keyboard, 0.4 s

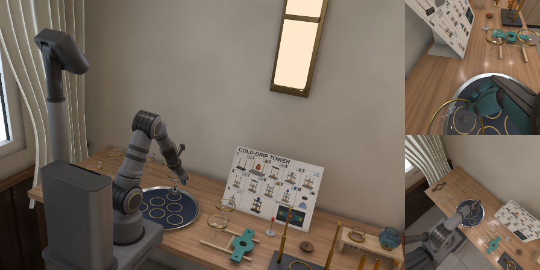R -28 852 1453, -5 72 69, 63 56 -54, 0, tips 13 32 105, 17 43 106, 4 45 105. Base. Camera 977, 3 39 92, 100 -8 0

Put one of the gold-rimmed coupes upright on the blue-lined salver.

> a1 f6 s1 l1
